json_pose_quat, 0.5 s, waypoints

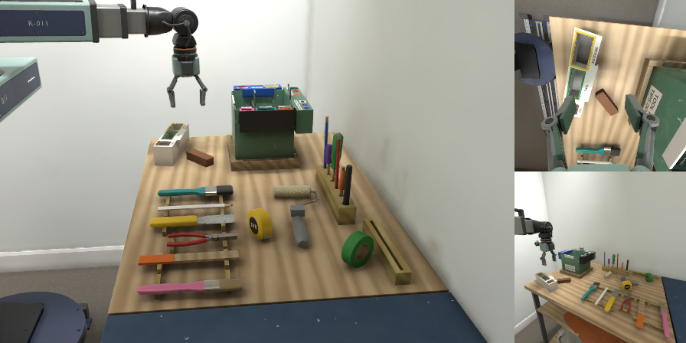R 576 131 149, -1 0 -100, 99 14 -1, 73. Base. Camera 644 -1293 560, 8 91 -41, 100 -9 0
{"arm": {"position": [0.576, 0.131, 0.149], "rotation": [0.002, -0.656, -0.755, 0.002], "gripper": 0.073}, "base": [0.000, 0.000, 0.000]}

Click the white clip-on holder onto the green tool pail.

{"arm": {"position": [0.529, 0.122, 0.089], "rotation": [0.002, -0.771, -0.637, 0.001]}, "base": [0.000, 0.000, -0.001]}
